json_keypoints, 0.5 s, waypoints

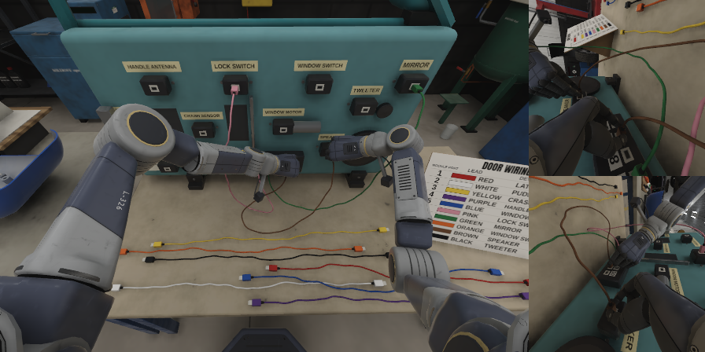R 657 -236 210, 71 1 -70, -8 100 -6, 3, tips 19 34 124, 17 59 126, 7 45 63, -11 43 56, -22 42 51. L 654 -81 133, 69 -2 -73, 8 100 5, 3, tips 18 -34 124, 17 -59 126, 6 -45 63, -10 -43 56, -22 -41 51. Base. Head 0 48. Camera 107 -1 711, 67 0 -74, 0 -100 0
{"right": {"points": [571.5, -237.9, 294.0, 657.8, -247.5, 210.5, 656.1, -224.8, 209.2], "thumb": [19.3, 34.0, 123.6], "index": [16.6, 59.1, 126.0], "middle": [6.6, 44.5, 62.9], "ring": [-10.5, 42.6, 56.0], "little": [-22.1, 41.6, 50.7]}, "left": {"points": [571.8, -78.2, 220.5, 654.9, -69.1, 133.7, 653.1, -92.2, 132.6], "thumb": [17.6, -33.6, 123.7], "index": [16.5, -58.8, 125.7], "middle": [6.1, -44.7, 62.8], "ring": [-10.2, -42.9, 56.2], "little": [-21.7, -41.3, 50.8]}, "base": [0.0, 0.0, 0.000], "head": [0.001, 0.838]}

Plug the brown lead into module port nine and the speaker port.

{"right": {"points": [578.3, -239.5, 292.8, 665.2, -246.9, 209.7, 663.9, -227.0, 209.0], "thumb": [18.2, 62.0, 111.0], "index": [22.3, 27.5, 110.8], "middle": [6.5, 44.6, 62.8], "ring": [-10.7, 42.8, 55.8], "little": [-21.8, 41.5, 50.5]}, "left": {"points": [579.3, -77.1, 219.8, 662.3, -69.7, 132.9, 661.0, -89.6, 132.2], "thumb": [16.3, -61.6, 111.6], "index": [21.4, -28.4, 110.7], "middle": [6.0, -44.7, 62.7], "ring": [-10.3, -43.1, 56.1], "little": [-21.2, -41.3, 50.8]}, "base": [0.1, 0.0, 0.000], "head": [0.004, 0.837]}
